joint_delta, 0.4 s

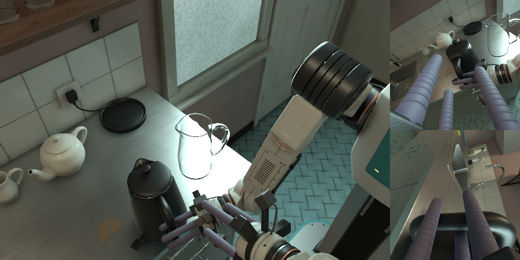R joints 136 -9 -6 133 -2 81 47, 629 -346 137, 90 -36 -25, 38 37 85, 39. L joints 118 18 68 88 12 -37 103, 588 -229 345, -7 -92 -38, -97 15 -19, 60. Torso joints 789. Camera 859 -8 963, -48 -49 -73, -72 69 0

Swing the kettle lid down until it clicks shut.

R505487500501517493479461 L500503499500501493501500
